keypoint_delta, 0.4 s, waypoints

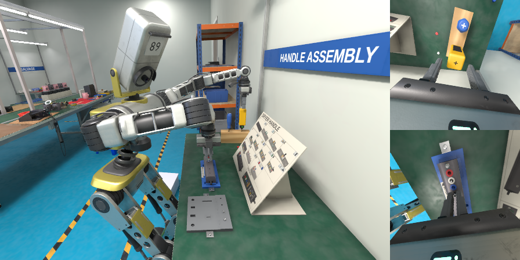R 48 450 796, 0 100 0, 100 0 0, 8. L 294 277 1143, 0 100 -1, 12 1 99, 60. Base. Camera 524, -2 35 94, 100 4 0

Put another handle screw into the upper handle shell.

R499503499505500500496500500 L500500500
